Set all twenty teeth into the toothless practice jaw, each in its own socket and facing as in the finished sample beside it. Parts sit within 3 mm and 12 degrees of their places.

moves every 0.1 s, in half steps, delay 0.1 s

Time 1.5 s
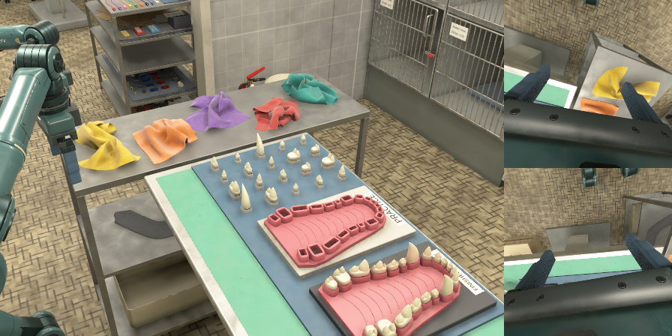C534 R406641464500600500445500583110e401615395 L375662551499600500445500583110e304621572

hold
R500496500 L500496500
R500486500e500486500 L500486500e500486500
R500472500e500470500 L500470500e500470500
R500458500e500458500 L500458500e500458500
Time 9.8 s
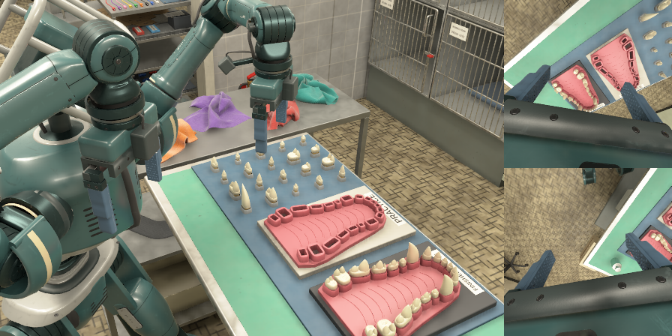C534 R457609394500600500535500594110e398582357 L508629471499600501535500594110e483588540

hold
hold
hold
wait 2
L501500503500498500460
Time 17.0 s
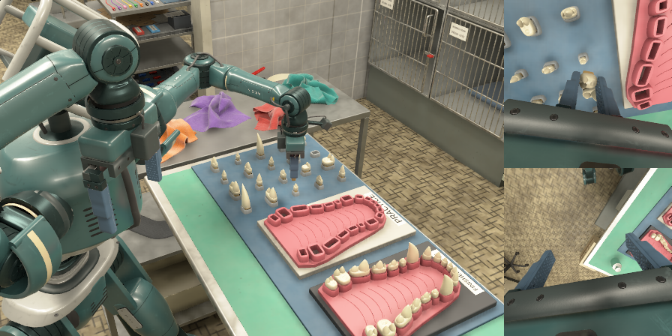C534 R457609394500600500535500594110e398582357 L523704539500600501512501401025e464644585

L447502374498426503500
L450502383499430502500
L457504399499438502500e560474463
L470508430499458502500e546476471
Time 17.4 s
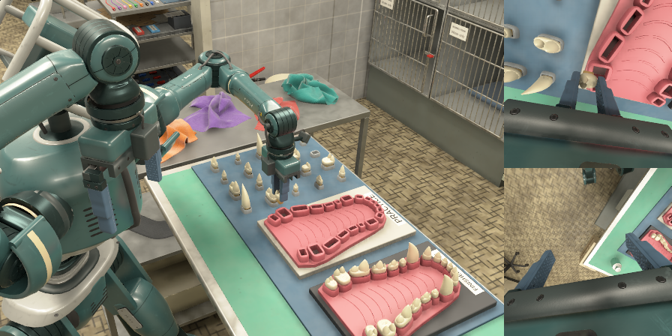C534 R457609394500600500535500594110e398582357 L513704515500600501558501418025e476640579

L484510463499476502500
L493510486
hold
hold
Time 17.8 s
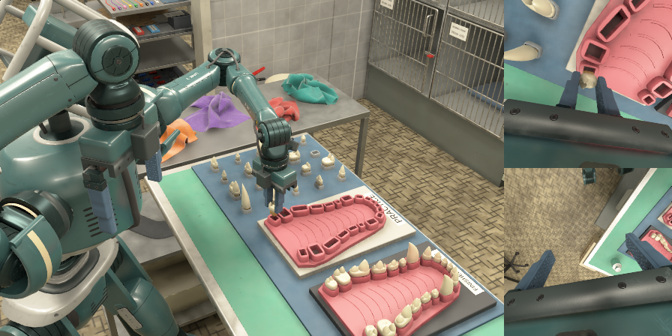C534 R457609394500600500535500594110e398582357 L511706510499600501566501425025e480638577

hold
L504504501
L504510501
L503518499
L503524499
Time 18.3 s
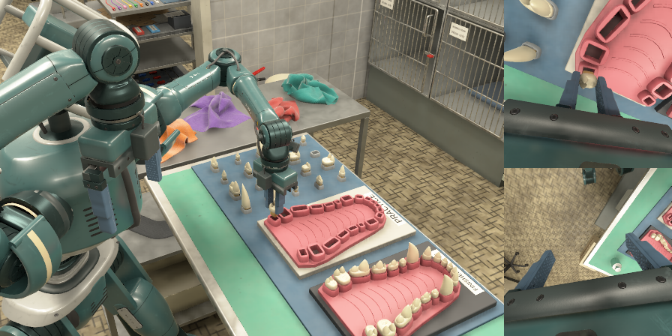C534 R457609394500600500535500594110e398582357 L511707510499600501566501425025e480639576

L502526501
L500522500
L500514500
hold
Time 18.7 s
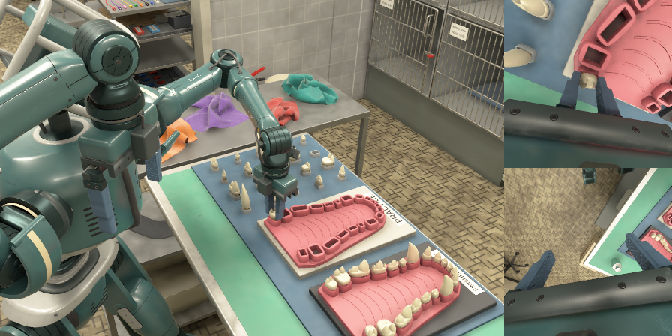C534 R457609394500600500535500594110e398582357 L511712510499600501566501425025e481639576

hold
L500502500500498500510
L500500500500498500506
hold
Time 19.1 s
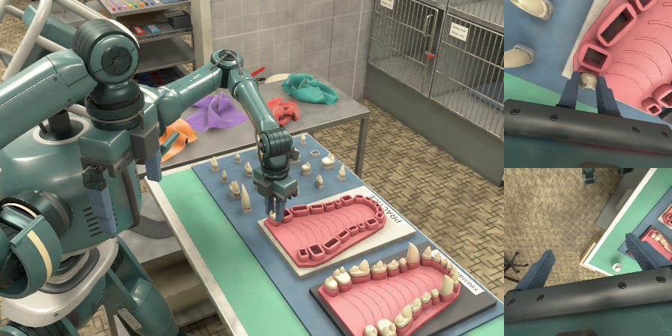C534 R457609394500600500535500594110e398582357 L511712510499600501567501425034e481639576

L500500500
L500494500
L500484500
L502468504500498500511
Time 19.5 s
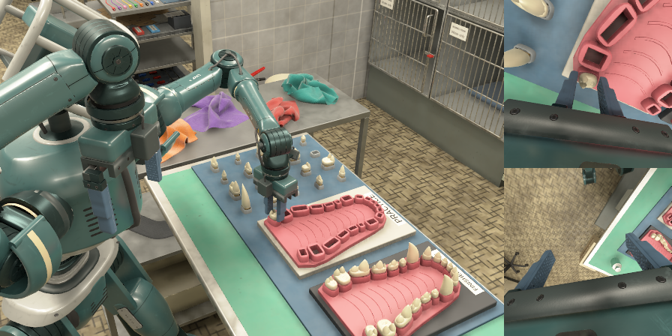C534 R457609394500600500535500594110e398582357 L511711510499600501567501425031e481639576

L505452511500494500500
L514454533500482500500
L526472565500462500500
L538490595500444500500
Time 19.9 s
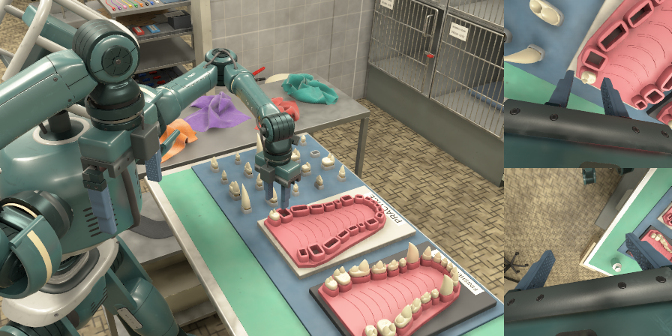C534 R457609394500600500535500594110e398582357 L514702517499600501576501436042e475640580

L547498613500434500500
L549500621502428501500
L550500624502426501500
L551502625500426500500
